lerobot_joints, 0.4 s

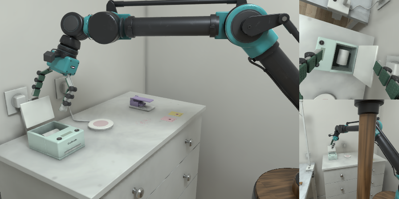R joints -66 44 92 17 71 106, 506 798 156, -13 41 -91, 69 69 21, 116. Camera -349 679 439, 92 -23 -32, -23 -97 1
{"j1.pos": -65.9, "j2.pos": 43.7, "j3.pos": 91.8, "j4.pos": 17.3, "j5.pos": 71.3, "j6.pos": 105.6, "grip.pos": 100}

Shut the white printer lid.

{"j1.pos": -65.6, "j2.pos": 46.2, "j3.pos": 90.0, "j4.pos": 17.4, "j5.pos": 71.4, "j6.pos": 105.3, "grip.pos": 100}
